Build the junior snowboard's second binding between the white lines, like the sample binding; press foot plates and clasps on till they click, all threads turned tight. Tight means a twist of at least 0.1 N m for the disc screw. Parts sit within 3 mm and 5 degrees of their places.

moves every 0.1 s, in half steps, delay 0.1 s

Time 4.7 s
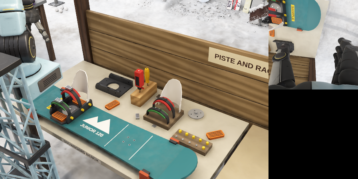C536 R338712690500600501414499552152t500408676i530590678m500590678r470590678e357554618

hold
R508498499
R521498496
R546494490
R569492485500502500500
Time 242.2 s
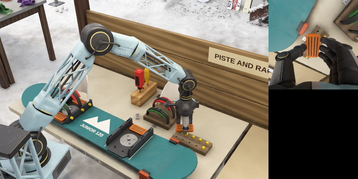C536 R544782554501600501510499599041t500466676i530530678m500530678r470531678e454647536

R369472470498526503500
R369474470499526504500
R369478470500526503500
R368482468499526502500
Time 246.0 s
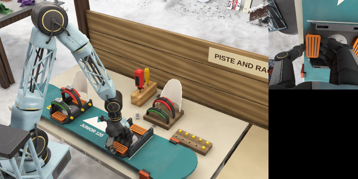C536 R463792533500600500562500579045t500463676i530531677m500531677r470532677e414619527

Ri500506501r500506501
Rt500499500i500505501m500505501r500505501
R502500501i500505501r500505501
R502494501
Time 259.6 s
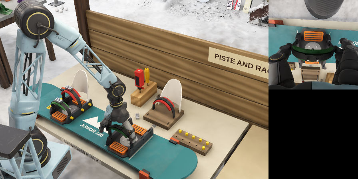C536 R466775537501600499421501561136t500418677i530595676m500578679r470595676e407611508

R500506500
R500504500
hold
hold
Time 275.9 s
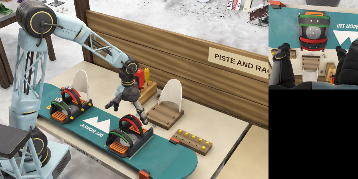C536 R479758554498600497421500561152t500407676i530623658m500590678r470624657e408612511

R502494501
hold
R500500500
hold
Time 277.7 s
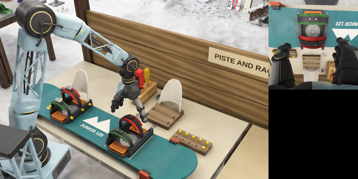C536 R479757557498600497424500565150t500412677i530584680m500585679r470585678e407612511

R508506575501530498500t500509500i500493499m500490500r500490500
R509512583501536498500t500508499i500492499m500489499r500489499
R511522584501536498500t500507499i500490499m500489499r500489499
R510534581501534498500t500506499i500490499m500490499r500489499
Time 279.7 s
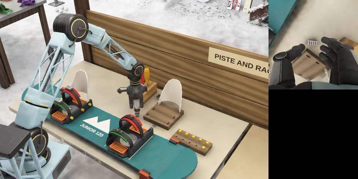C536 R486798612500600500495500600051t500460675i530535678m500535678r470535678e424645563

Rt500501500
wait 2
R501510498500502500500
R501520498
R501532496500504500500
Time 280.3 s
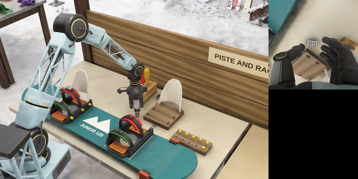C536 R486798612500600500495500600054t500460676i530537678m500537678r470537678e424645563

R500536497
R500534497
R500528500
R500518500
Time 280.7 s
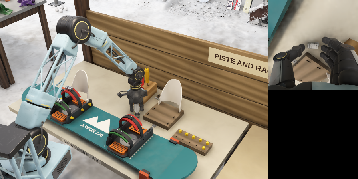C536 R486804611500600500497500600054t500460676i530537678m500537678r470537678e427649565

R500510500
R501508498500502500500i500501500
hold
Rt500503500i500497500m500497500r500497500
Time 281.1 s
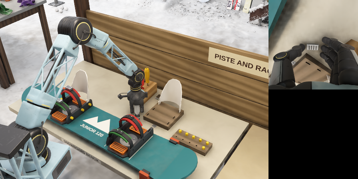C536 R486807611500600500497500600053t500460676i530536678m500537678r470537678e428650565

Rt500507500i500493500m500494500r500494500
Rt500510500i500490500m500490500r500490500
Rt500502500i500500501m500500501r500500501
Rt500505499i500499500m500498500r500499500
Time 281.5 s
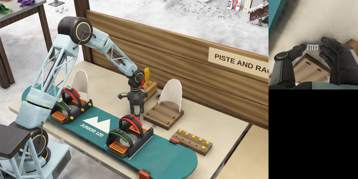C536 R486807611500600500498500600045t500464676i530532678m500532678r470533678e428650565

Rt500508498i500497499m500497499r500497499
hold
hold
Rm500496500r500498500
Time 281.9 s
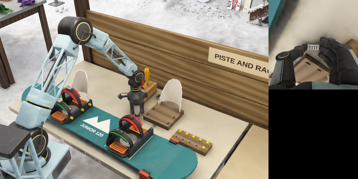C536 R486807611500600501498499600039t500468675i530529677m500530677r470530677e428650565

hold
Rt500505499i500499500r500499500
R498504499
R498500499
R499488494500498500500
R497472488500496500500i500499500m500494499r500499500
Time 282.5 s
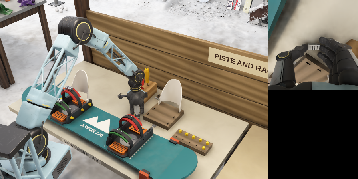C536 R486807611500600500498500600038t500470675i530526677m500531678r470528677e428650565

R496448476500492500500m500492498
R489426461499488502500
R484410445499482502500i500499500r500499500
R481400433500476500500
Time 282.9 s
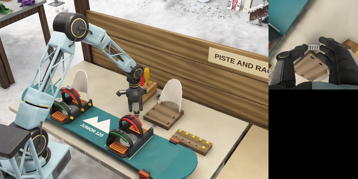C536 R484796605500600500491500600038t500470675i530526677m500531678r470527677e425642559

R479394423500472500500e455420414
R477392419499472502500e449424410
R475394418497472500500
R477396416497472500500
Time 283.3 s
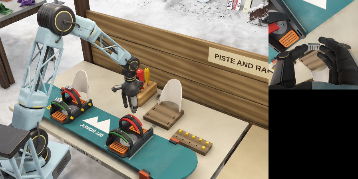C536 R480775590500600501472499596038t500470675i530525677m500531678r470526677e417626541

R476402410499470502500
R474412404499468502500
R471432397499464502500
R469454390499462502500
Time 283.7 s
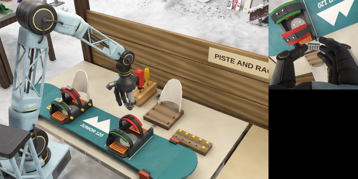C536 R475756571501600501452499588038t500470675i530525677m500531678r470526677e405614520

R468480384498460503500
R468502381496460502500
R470518396497464500500
R477526416499472502500
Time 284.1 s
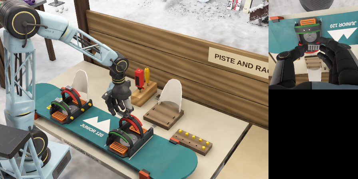C536 R469753548500600501430499571038t500470675i530525677m500531678r470526677e396608503

R484526442499480502500
R492522468497488500500
R495514486
R498508496
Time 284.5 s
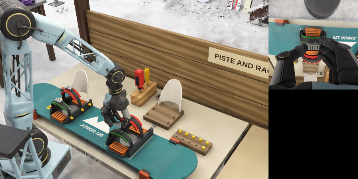C536 R466757538500600500421500561038t500470675i530525677m500531678r470526677e394607499

hold
hold
hold
R500506500
R503514500500500503500
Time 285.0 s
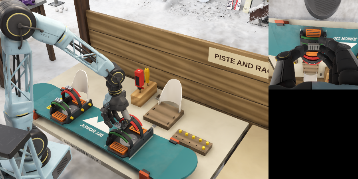C536 R466758537500600500421500562038t500470675i530525677m500531678r470526677e394607499

R503524500500502503500
R503528500
R501528498499502502500
R501524498
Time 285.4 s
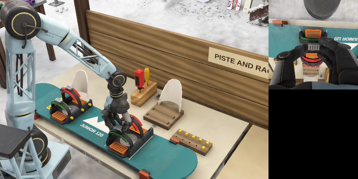C536 R466762537498600500422499562038t500470675i530525677m500531678r470526677e398608502

R501520498
R498516499
R498510499
R500506500
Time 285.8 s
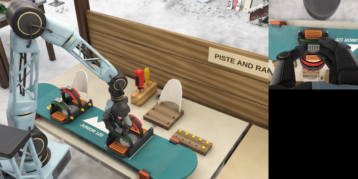C536 R466767537498600499422499563038t500470675i530525677m500531678r470526677e401609505

R500506500
hold
hold
hold
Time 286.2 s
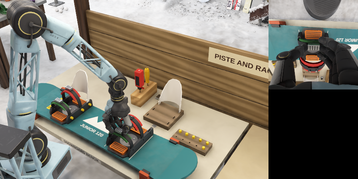C536 R466767537498600499422499563038t500470675i530525677m500531677r470526677e402609505

Rt500502500m500496500
Rt500501500m500499500
Rt500499500i500501500m500501500r500501500
hold
Rt500499500i500502500m500501500r500502500
Rt500498500i500502500m500501500r500502500
